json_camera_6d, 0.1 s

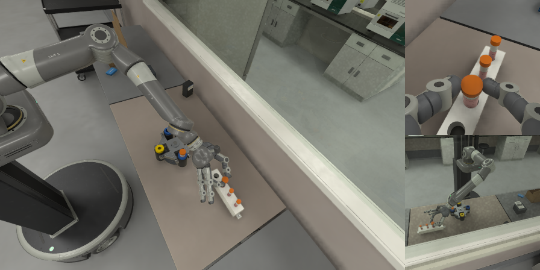R 87 178 745, 61 77 19, -59 61 -54, 23, tips 0 -25 176, 30 117 164, 0 21 178, -30 114 166. Camera 788, 11 -60 -79
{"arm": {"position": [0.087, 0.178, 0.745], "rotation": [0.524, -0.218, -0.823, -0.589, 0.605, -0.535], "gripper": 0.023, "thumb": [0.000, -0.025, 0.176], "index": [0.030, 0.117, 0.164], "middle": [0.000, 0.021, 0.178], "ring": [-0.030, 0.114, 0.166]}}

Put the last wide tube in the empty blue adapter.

{"arm": {"position": [0.086, 0.158, 0.724], "rotation": [0.524, -0.217, -0.823, -0.590, 0.605, -0.535], "gripper": 0.008, "thumb": [0.000, -0.018, 0.174], "index": [0.030, 0.110, 0.169], "middle": [0.000, 0.010, 0.174], "ring": [-0.030, 0.109, 0.169]}}
